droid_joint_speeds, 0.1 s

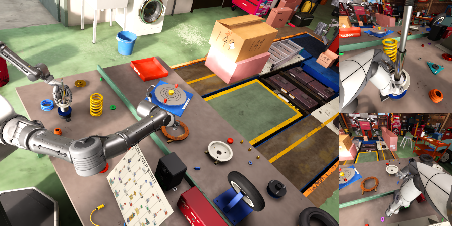R joints 43 124 -51 93 -74 43 -116, 527 -631 1239, 40 29 -87, 52 -85 -4, 104, tips 9 -10 133, 25 112 135, 7 113 135, -11 113 131. L joints 79 58 -103 114 88 -9 41, 568 65 925, -37 -47 -80, -80 59 3, 42, tips 12 -12 134, 18 -91 136, 7 -48 68, -11 -47 60. Torso joints 762. Base. Camera -357 -916 2171, 70 21 -68, 46 -86 21

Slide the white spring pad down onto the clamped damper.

[0.03, -0.01, -0.02, -0.01, -0.01, 0.01, 0.00, 0.00, 0.000, 0.000, 0.000, 0.000, 0.000, 0.000, 0.000, 0.000, 0.000, 0.000, 0.000, 0.000, -0.26, -0.10, 0.10, -0.13, -0.21, 0.00, 0.02, 0.75, 0.000, 0.000, 0.000, 0.000, 0.000, 0.000, 0.000, 0.000, 0.000, 0.000, 0.000, 0.000, 0.000, 0.000, 0.000, 0.00]
